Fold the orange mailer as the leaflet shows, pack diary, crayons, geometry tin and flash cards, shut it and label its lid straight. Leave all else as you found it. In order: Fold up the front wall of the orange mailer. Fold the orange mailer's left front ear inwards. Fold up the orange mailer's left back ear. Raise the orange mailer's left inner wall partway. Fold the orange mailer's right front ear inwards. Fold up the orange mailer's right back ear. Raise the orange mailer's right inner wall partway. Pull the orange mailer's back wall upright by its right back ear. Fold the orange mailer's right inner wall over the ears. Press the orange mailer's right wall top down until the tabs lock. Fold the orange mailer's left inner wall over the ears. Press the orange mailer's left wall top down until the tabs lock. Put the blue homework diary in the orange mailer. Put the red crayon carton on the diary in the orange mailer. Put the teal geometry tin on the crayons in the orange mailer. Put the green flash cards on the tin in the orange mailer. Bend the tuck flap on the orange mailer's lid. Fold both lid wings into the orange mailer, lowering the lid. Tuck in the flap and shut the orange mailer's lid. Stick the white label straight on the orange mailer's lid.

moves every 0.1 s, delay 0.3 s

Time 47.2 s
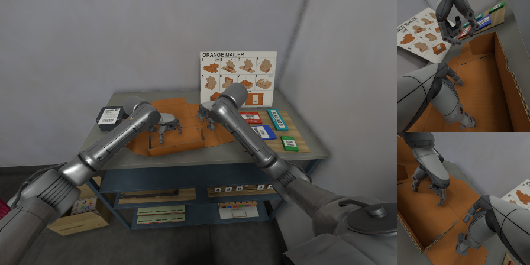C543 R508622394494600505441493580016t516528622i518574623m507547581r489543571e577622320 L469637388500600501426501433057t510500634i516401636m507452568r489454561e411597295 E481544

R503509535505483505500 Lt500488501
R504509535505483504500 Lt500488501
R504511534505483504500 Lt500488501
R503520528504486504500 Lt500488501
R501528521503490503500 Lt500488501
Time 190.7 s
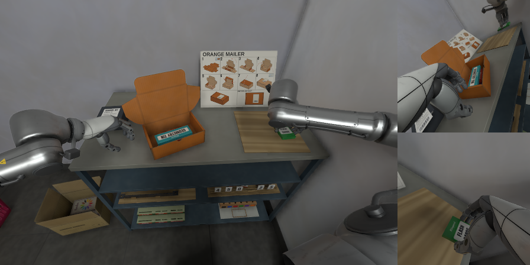C543 R589616381497598517598500518051t513515634i525582635m507583635r489583631e634564312 L436605348515597521445526421040t514477634i525421635m506421636r488421631e356567250 E481544

R463495501501480501500t501519497
R463495501501481500500t501519497e490503512
R463495501500481500500t500519497e489502513
R463495501500480500500t500519497e487505513
R464495501500480501500t500519497
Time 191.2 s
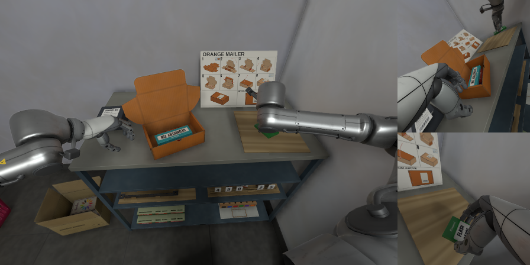C543 R570614382491598515586500551051t513515634i525582635m507583635r489583631e630567317 L436605348515597521445526421040t514477634i525421635m506421636r488421631e356567250 E481544

R464496501500480501500t500519497i499489498
R463495502500481501500t500519497
R462496502500480500500t500519497
R461496502501480500500t500519497
R459497501500480501500t500519497
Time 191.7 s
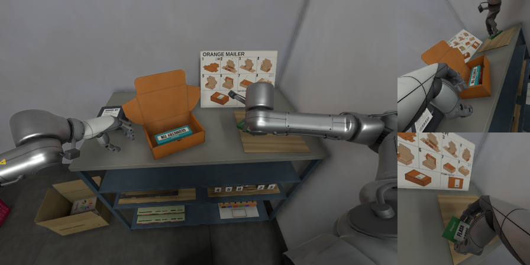C543 R551612383487599511563500578051t513515634i525582635m507583635r489583631e624569323 L436606348515597521445526421040t514477634i525421635m506421636r488421631e357567250 E481544

R457498502500481501500t500519497e480505516
R456499502500481501500t500519497e479505516
R453500502500480500500t500519497e475507517
R451501502500480500500t500519497e471508518
R449501503501481501500t500519497e469508518
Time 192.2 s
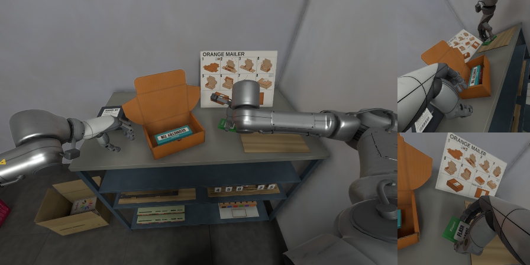C543 R530611383484599506532500595051t513515634i525582635m507583635r489583631e615573330 L436606348515597521445526421040t514477634i525421635m506421636r488421631e357567250 E481544

R449501503501481501500t500519497
R448502503500480501500t500519497
R448502503500480501500t500519497
R448503503500481501500t500519497
R449502503500481501500t500519497e464501514
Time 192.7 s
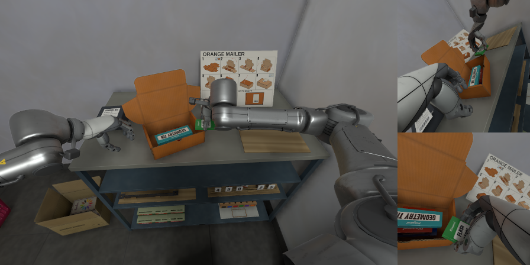C543 R504612384484599500497499600051t513515634i525582635m507583635r489583631e600576339 L436605348515597521445526421040t514477634i525421635m506421636r488421631e357567250 E481544

R448502503500480501500t500519497e463498513
R456502502501483501500t500519497
R476501501t500519497
R494500500500498501500t500519497
Rt500519497
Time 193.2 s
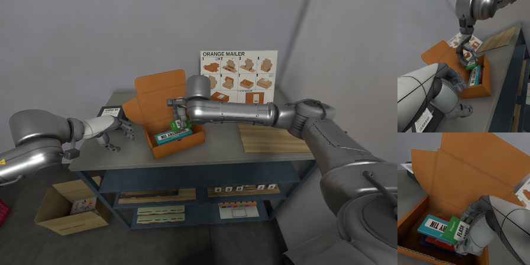C543 R477614386485599493462500592051t513515634i525582635m507583635r489583631e582577346 L436605348515597521445526421040t514477634i525421635m506421636r488421631e357567250 E481544

Rt499519497
R501499499t499519497
Rt499519497
R501500499t499519497
Rt499519497
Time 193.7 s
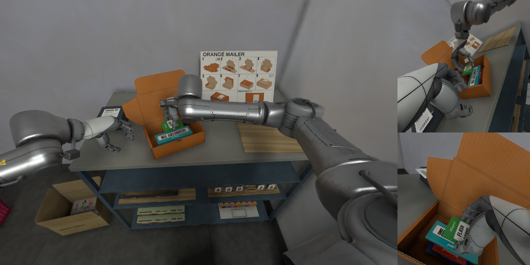C543 R471615386485599492455500589051t513515634i525582635m507583635r489583631e577577347 L436606347515597522445526421040t514477634i525421635m506421636r488421631e357567250 E481544

Rt499519497
Rt499519497
Rt499519497
Rt499519497
R501506499t499519497
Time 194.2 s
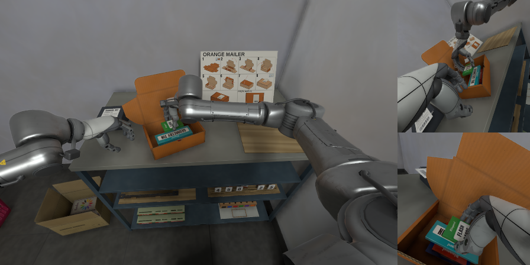C543 R471615386484599492455500589051t513515634i525582635m507583635r489583631e577577347 L436606348515597522445526421040t514477634i525421635m506421636r488421631e357567250 E481544

R501516499t499519497
R500522499t499519497
R500522500t499519497
R501520499t499519497
R501516499t499519497
R501509499t499519497
Rt499519497
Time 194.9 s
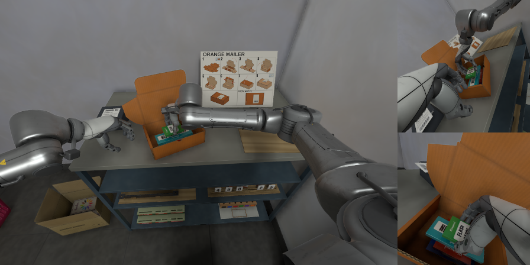C543 R471623386485599492455500589051t513515634i525582635m507583635r489583631e577582346 L436606348515597521445526421040t514477634i525421635m506421636r488421631e357567250 E481544

Rt499519497
Rt499519497
R500498499t499519497
R502482498503500500500t499519497
R504460496506500500500t499519497e505481506
R506446494508500500500t499519497e506473508
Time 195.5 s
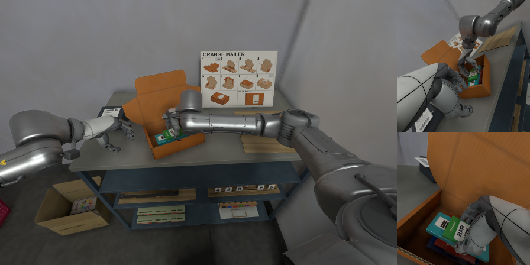C543 R471627386485598492455500589051t513515634i525582635m507583635r489583631e577585345 L436606348515597522445526421040t514477634i525421635m506421636r488421631e357567250 E481544

R506443493508501500500t498519497e504471508
R506444494508501500500t498519497
R506444495508501500500t498519497
R505444496508500500500t498519497
R504444498507500499500t498519497
